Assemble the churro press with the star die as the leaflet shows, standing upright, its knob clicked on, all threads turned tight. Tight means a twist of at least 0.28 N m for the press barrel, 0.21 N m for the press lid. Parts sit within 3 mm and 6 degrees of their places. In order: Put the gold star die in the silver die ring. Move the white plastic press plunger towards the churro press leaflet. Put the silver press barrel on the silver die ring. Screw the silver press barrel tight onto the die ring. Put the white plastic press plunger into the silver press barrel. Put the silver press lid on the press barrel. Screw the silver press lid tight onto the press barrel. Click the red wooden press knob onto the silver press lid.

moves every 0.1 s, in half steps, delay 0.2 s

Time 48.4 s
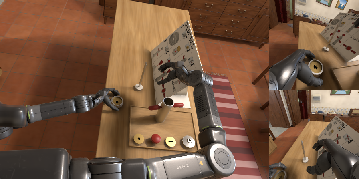C551 R565674412444582513513494599064t515507625i524586626m506586625r490541566l479539560e584644304 L517718401577564503504500400078t515500624i523407626m506407625r491460566l479461560e413674336

R529494467502438473500
R524492463505438473500
R515492458508438472500 Lm500499500
R508488451511438475500
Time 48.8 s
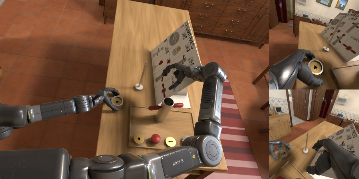C551 R573673404461592490464495593064t515507625i524586626m506586625r490541566l479539560e579648317 L517718401577564503504500400078t515500624i523407626m506407625r491460566l479461560e413674336

R501486448514438478500
R493484447517438480500
R486484446519440484500
R483486446519440484500
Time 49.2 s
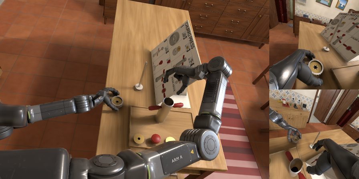C551 R575672395483598486428497569064t515507625i524586626m506586625r490541566l479539560e579646317 L517718401577564503504500400078t515500624i523407626m506407625r491460566l479461560e413674336

R485494447517444486500
R487504457516452490500
R491520474511466494500e510492477
R495526488507480498500
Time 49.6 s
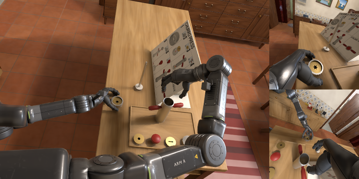C551 R573670385498600495406500534064t515507625i524586626m506586625r490541566l479539560e582644310 L517718401577564503504500400078t515500624i523407626m506406625r491460566l479461560e413674336

R497518495503492500500
R498504499 Lm500501500
hold
hold
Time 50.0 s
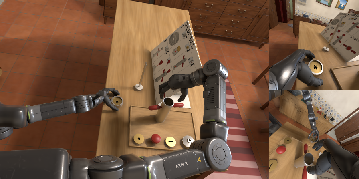C551 R572675383500600500402500522064t515507625i524586626m506586625r490541566l479539560e583643308 L517718401577564503504500400079t515500624i523407626m506406625r491460566l479461560e413674336

R497510497t500501500m500499500 Lt500499500m500501500
R498524499t500505500i500496500m500495500 Lt500496500i500504500m500505500
R500532497 Lm500505500
R500534497t500504500i500496500m500495500 Lt500496500i500504500m500505500
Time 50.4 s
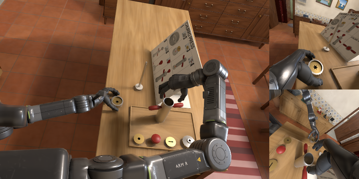C551 R572676383500600500402500522063t515508625i524586626m506586625r490541566l479539560e583643308 L517718401577564503504500400077t515499625i523407626m506407625r491460566l479461560e413674336

R500532497t500504500i500496500m500495500 Lt500496500i500504500m500505500
R498528499t500504500i500495500m500495500 Lt500496500i500504500m500505500
R498516499t500504500i500495500m500495500 Lt500496500i500504500m500505500
Rt500504500i500495500m500500501 Lt500496500i500505500m500505500
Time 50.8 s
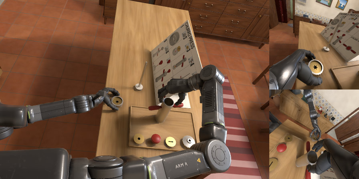C551 R573683383500600500403500522051t515513625i524580626m506579625r490541566l479539560e583645307 L517718401577564503504500400066t515494624i523413625m506414625r491460566l479461560e413674336

Rt500504500i500494500m500501500 Lt500496500i500505500m499500500
Rt501507499i500495499m500496499 Lt500496500i500505500m500499500
Rt502525494i499487497m500487496r500500498l500501498 Lt500501500i500501500
Rt504540486i498479494m499480493r500500497l500500497 Lt501484498i500508499m500509498r499500499l500500499
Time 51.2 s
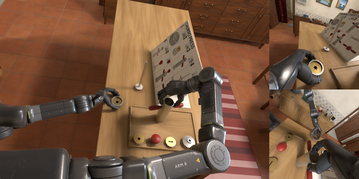C551 R573685383500600500403500522046t515516625i524576626m506578625r490541566l479539560e583645307 L517718401577564503504500400058t515490624i523418626m506417625r491460566l479461560e413674336

Rt504545483i497476493m499478492l501500497 Lt502466493i499517498m499518496r500500497l500500497
R497486497500498500500t505545483i497474493m499476492r500500497l501500498 Lt504453486i498524496m499523494
R497468497500494500500r500500497l501501498 L497502497t504455486r500500497l501500497
R489452501500482500500t504542484i497476494m500478493l500500498 Lt505453484i498526494m500524493r500500497l501499497
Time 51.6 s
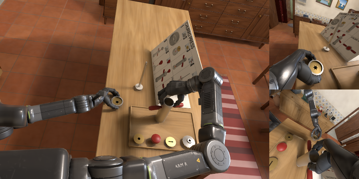C551 R573685383500600500403500522042t515519624i524575625m506576625r490541563l479539557e583645307 L517718401577564503504500400054t515488624i524419625m506419625r490460564l479461558e413674336

R475442505501466498500t504538487i497480495m500482494r500500497l500500498
R457450510500452500500t503531491i497484496m500486496l500500498e469508566 L498502499t504454484r500500497l500500498
R443470517500444500500t502524494i498487497m500488497r500501497l500501498e467496569 Lr500500497l500500498
R436488519498442499500t501521496i498489498m500490498l500501498e468486565
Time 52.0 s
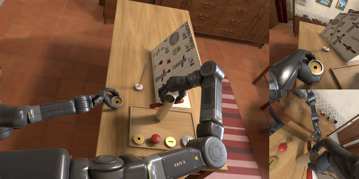C551 R570676384500600500400500506042t515518625i524574626m506575625r490540559l479540554e579646316 L517718401577564503504500400053t516487624i524419625m507419625r491460561l479460554e413674336

R436494519500442500500t501519496i499490498m501491498e470478556
R436494516500442500500r499501499l500501499e474462551 Lr499499498l500499499
R436494516500442500500t502524495i499488498m500489497r499501499e473448553
R435494517500440500500t503532491i498484496m499485495e467442553
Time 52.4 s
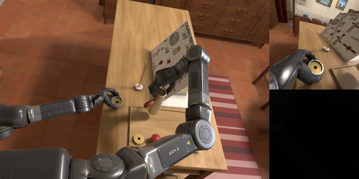C551 R558674388500600500406500465043t515517624i524574626m506575626r490541557l479541552e574642328 L517718401577564503504500400053t516487624i524420625m507419625r491460558l479460553e413674336

R435494517500440500500t503536489i497481495m499483494r500501499e461440554 Lr500499499l500499499
R436494516500442500500t503537489e456440554
R436492516500442500500t503538488i498481495m500482494e450442552
R436492516500442500500t503537488e443446551 Lr500498499e504500498
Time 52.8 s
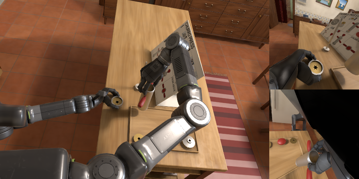C551 R545674392500600500429500430042t515517624i524574625m506575625r490542556l478541551e566630339 L517718401577564503504500400053t516487624i524420625m507419625r490459557l478459551e413674336

R436496516500440500500t503535489m500484494e435450547
R435494517500440500500t503533491i497483496m500485495e430454548
R436494516500440500500t503530492i497484497e427458545
R437496514500442500500t503529493i498485497m500487496e429468539
